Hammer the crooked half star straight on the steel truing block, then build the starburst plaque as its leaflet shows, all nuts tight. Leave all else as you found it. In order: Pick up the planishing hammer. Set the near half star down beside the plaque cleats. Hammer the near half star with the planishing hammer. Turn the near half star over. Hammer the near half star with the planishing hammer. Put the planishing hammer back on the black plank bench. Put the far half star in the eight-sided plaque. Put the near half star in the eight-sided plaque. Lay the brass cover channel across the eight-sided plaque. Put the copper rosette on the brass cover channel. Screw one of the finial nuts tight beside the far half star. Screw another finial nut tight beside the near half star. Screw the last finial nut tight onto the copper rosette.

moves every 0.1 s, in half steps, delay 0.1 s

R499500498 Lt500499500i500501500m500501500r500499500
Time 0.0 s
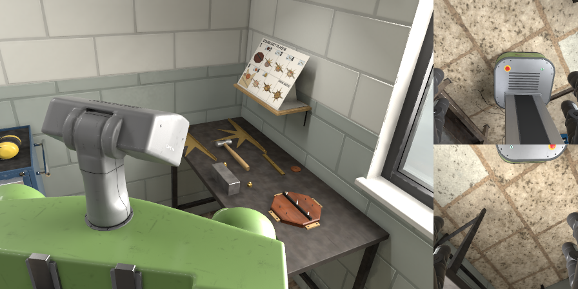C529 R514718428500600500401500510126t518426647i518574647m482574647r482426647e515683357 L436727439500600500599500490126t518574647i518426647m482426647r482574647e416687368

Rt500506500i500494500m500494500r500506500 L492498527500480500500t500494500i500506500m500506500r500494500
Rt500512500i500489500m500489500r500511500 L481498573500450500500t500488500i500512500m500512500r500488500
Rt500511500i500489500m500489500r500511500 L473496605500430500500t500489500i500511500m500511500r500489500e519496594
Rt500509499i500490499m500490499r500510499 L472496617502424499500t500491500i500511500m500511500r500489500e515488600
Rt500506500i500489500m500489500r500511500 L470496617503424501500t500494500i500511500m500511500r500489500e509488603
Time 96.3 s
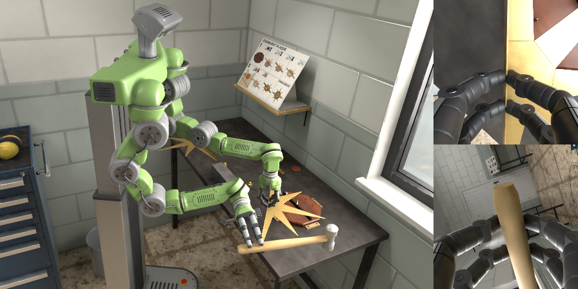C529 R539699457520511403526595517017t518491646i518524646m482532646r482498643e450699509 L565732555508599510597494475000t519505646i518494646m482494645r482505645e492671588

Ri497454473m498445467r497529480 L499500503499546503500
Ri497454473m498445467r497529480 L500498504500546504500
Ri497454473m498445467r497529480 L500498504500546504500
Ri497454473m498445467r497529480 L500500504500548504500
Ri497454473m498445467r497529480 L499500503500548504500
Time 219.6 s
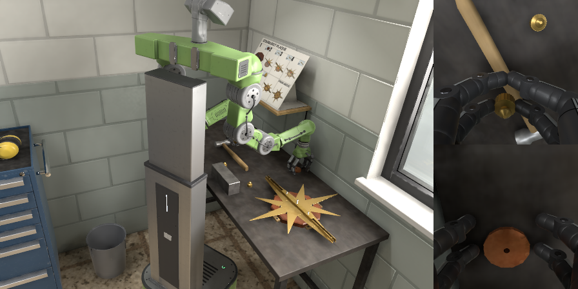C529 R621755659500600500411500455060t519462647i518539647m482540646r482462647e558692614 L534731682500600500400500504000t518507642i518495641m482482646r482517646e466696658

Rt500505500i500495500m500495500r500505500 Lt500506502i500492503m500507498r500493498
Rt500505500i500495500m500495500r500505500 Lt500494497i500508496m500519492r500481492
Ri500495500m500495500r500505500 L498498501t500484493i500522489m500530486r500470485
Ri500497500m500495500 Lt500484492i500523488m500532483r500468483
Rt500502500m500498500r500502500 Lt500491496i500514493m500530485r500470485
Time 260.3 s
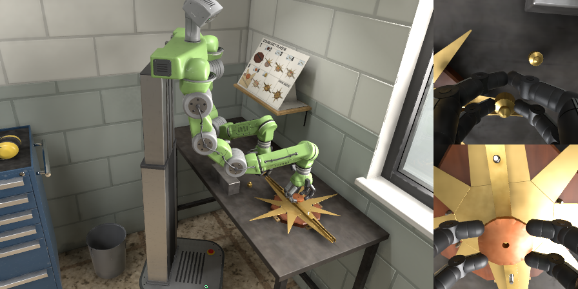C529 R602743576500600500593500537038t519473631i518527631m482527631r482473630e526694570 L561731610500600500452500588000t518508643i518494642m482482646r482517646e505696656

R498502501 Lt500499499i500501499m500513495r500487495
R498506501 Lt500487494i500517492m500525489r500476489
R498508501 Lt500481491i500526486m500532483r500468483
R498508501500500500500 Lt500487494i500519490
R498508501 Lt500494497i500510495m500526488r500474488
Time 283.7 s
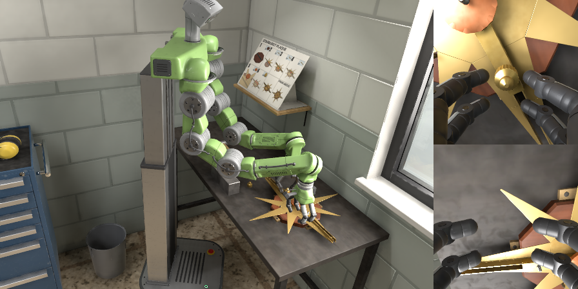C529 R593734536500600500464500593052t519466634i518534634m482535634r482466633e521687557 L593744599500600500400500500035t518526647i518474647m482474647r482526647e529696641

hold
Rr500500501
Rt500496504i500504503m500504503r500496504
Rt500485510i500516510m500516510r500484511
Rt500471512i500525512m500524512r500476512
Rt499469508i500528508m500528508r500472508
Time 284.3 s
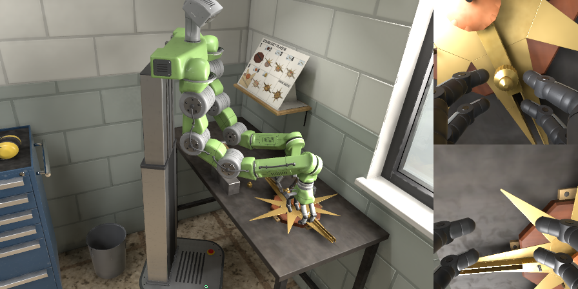C529 R593734536500600500464500593065t519459639i518541639m482541639r482459639e521687557 L593744599500600500400500498035t518526647i518474647m482474647r482526647e529696641

Rt499481503i500523502m500523502r500477502
Rt500489500m500513500
hold
hold
hold
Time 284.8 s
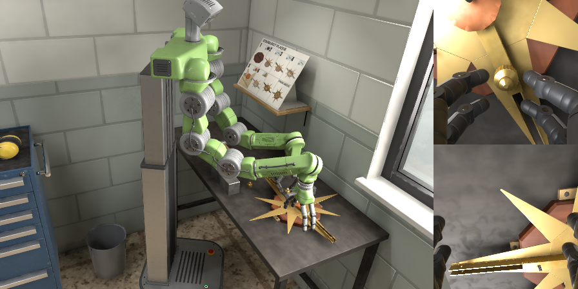C529 R593734536500600500464500593126t518427647i518573646m482573646r482427646e521687557 L593744599500600500400500498035t518526647i518474647m482474647r482526647e529696641

Rt500509499i500493500m500494500r500507500 Lt500495500i500506500m500506500r500494500
Rt500512499i500488500m500488500r500512500 Lt500489500i500512500m500512500r500488500
Rt500511500i500488500m500488500r500512500 L497498503t500497499i500506498m500506498r500494498
Rt500508500i500488500m500489500r500512500 Lt500488496i500518493m500518493r500482493
Rt500507500i500488500m500489500r500512500 Lt500480491i500530485m500527486r500472486
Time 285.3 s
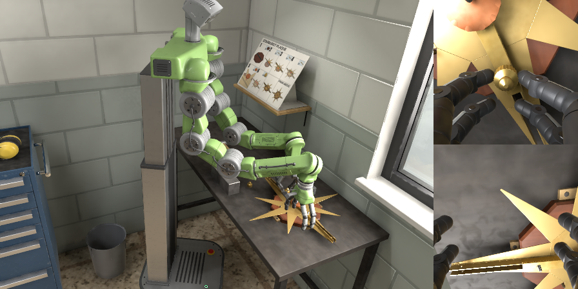C529 R593734536500600500464500593109t519437646i518562647m482562647r482438647e521687557 L593744599500600500400500498023t518519647i518480647m482483646r482517647e529696641

Rt500505500i500488500m500488500r500512500 Lt500474487i500537479m500531482r500469482
Rt500506500i500488500m500489500r500512500 Lt500476488i500536480m500521488r500479488
Rt500507500i500488500m500488500r500512500 Lt500474487i500538479m500523487r500478487
Rt500508500i500488500m500488500r500512500 Lt500475488
Rt500509500i500488500m500488500r500512500
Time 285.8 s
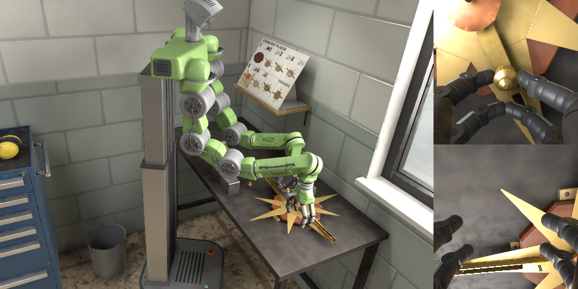C529 R594734536500600500464500593083t519447647i518546646m482547647r482454647e521687557 L592745599500600500400500498019t519517645i518482646m482495641r482505641e529696641

Rt500509500i500488500m500488500r500512500
Rt500509500i500494500m500489500r500506500
Rt500510500i500495500m500495500r500505500
Rt500512500i500496500m500496500r500504500
Rt500502499i500496499m500495499r500504499
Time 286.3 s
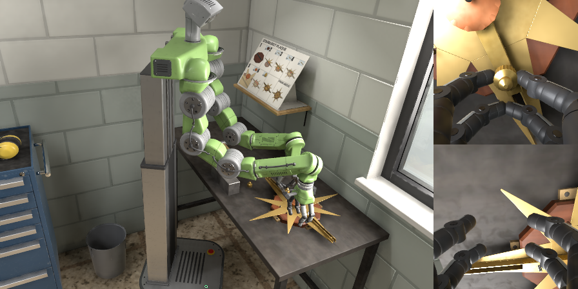C529 R594734536500600500464500593054t519461647i518531647m482530647r482469647e521687557 L592745599500600500400500498019t519517645i518482646m482495641r482505641e529696641

Rt500510497i500482495m500482495r500518495
Rt500505500i500499500m500499500r500501500
Rt500509499i500491498m500492498r500509498
Rt500500501i500508502m500508502r500492502
hold
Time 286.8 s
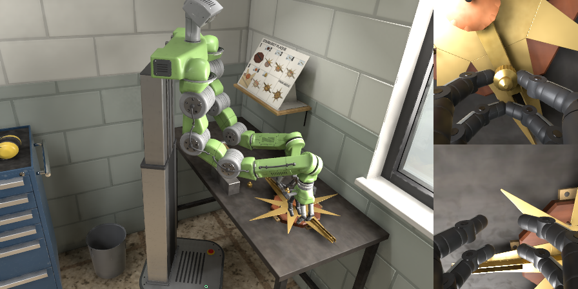C529 R594734536500600500464500593031t519474646i518521645m482520645r482479645e521687557 L592745599500600500400500498019t519517645i518482646m482495641r482505641e529696641

Rt500497501
Ri500503501
L502498504500524500500
Rm500501500 L509498501500570500500
L513498499500604500500
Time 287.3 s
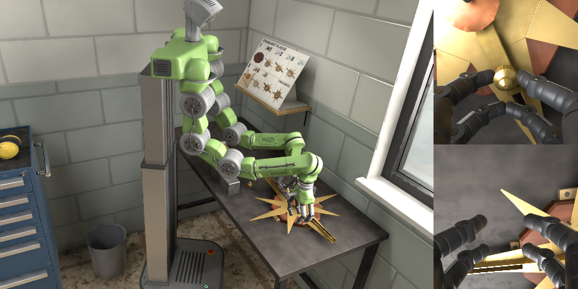C529 R594734536500600500464500593038t519473646i518527647m482526646r482473646e521687557 L593745599500600500400500504019t519517645i518482646m482495641r482505641e529696641

L514498496500616500500
L515498494500618500500
L511498491500618500500
L508498488499618498500
L507498486499620498500
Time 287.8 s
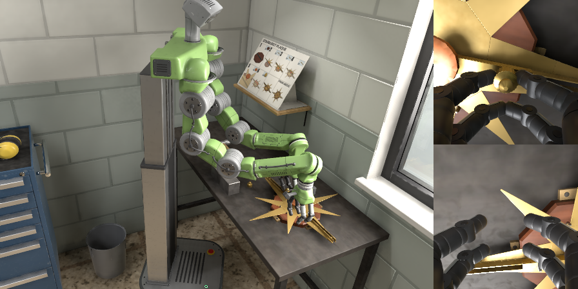C529 R593734536500600500464500593038t519473646i518527647m482527646r482473646e521687557 L596745597500600500440500580018t519516645i518483646m482495641r482505641e533693639

L503498486500618500500
L500496485500618500500i501536480
L496496485499618498500
L491496484499618498500
L488496488499618498500i501536480
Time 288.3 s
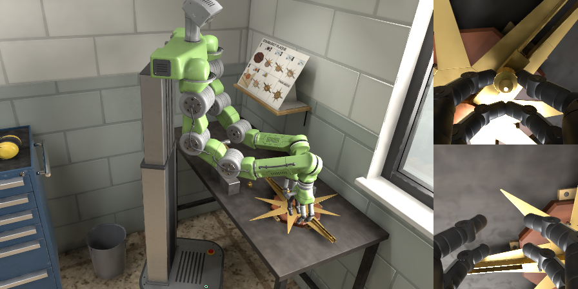C529 R593734536500600500464500593038t519473646i518527647m482527646r482473646e521687557 L596745593499600500550500587017t519516645i518483646m482495641r482505641e534690637

L486498488499618498500i501536480
L483498492500618500500t499476488i501536480
L481496495500620500500i502536480
R498498501 L480498498500618500500i502536480
L478498501500618500500i502535480
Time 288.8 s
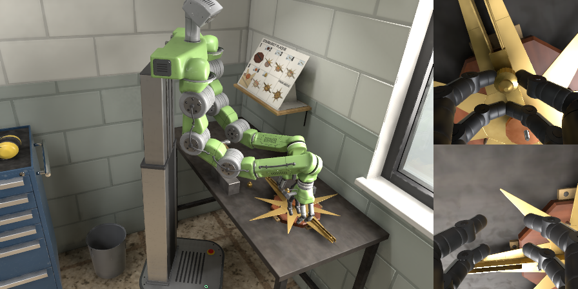C529 R594734536500600500464500593038t519473646i518527647m482527646r482473646e521687557 L593745591500600500600500499017t519516645i518484646m482495641r482505641e531690637

L480498504500618500500i502535480
L482498508498620501500i502535480
L483498512498620501500i502535480
L485498515500618500500i502535480
L490498517500618500500i502535480
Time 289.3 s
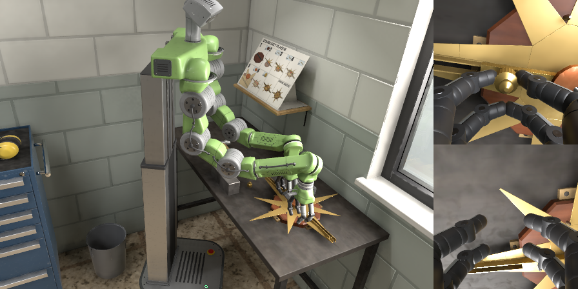C529 R594734536500600500464500593038t519473646i518527647m482527646r482473646e521687557 L589745593500600500547500412017t519516645i518484646m482495641r482505641e528690639

L493498518500618500500t499475488i502535480
L495498519500618500500i502535480
L500498520500618500500i502535480
L504498520500618500500i502535481
L508498518502616499500i502535481
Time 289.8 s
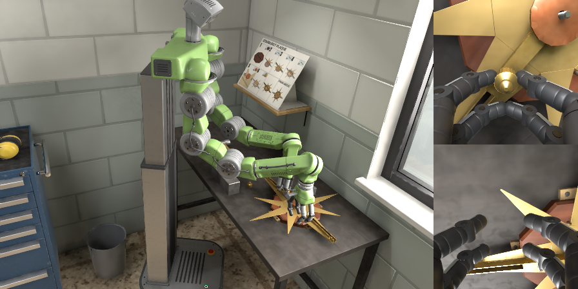C529 R594734536500600500464500593038t519473646i518527647m482527646r482473646e521687557 L589745596500600499446500416017t519517645i518484646m482495641r482505641e526688642

L506498515502592499500i502535481
L502498510500548500500i502535480
L499498509500514500500i502535480
Li502536480
L497498508i502535480
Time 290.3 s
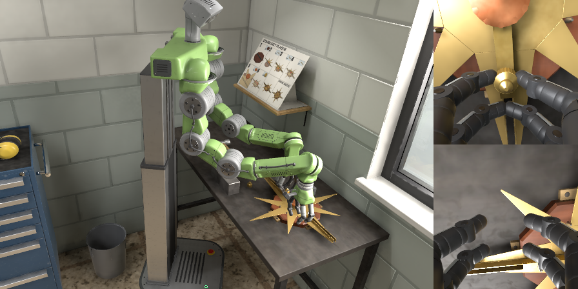C529 R593734536500600500464500593038t519473646i518527647m482527646r482473646e521687557 L591745598500600500407500464017t519517646i518484646m482495641r482505641e527686642

Li502535480
Li502535480
R497496508 Li502535480
Li502535480
Li502535480
Li502535480
Li502535480
L497498503500500500500i502535480
Li502535480
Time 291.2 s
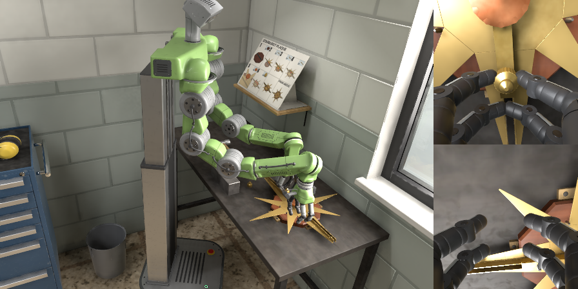C529 R593734537500600500464500593038t519473646i518527647m482527646r482473646e520687557 L591745598500600500407500464017t519517646i518484646m482495641r482505641e527686642

Li502535480
Li502536480
L499498503i502535480
Li502535480
L497498503m500521487
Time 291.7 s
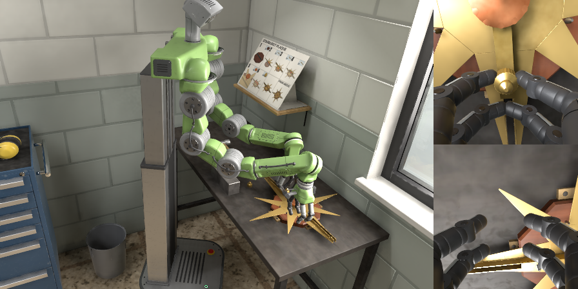C529 R593734537500600500464500593038t519473646i518527647m482527646r482473646e521687557 L591745598500600500407500464017t518516646i518484646m482495641r482505641e527685642

Lr500478487
Lm500520487r500479487
L499498503r500480487
Lm500519487
Lm500518487r500481487
hold
Lt500485493i500523490m500509493r500491493
Lt500497499i500504499m500498500r500503500
Lt500501500i500499500m500494501r500507501
Lt500501500i500499500m500494502r500507502
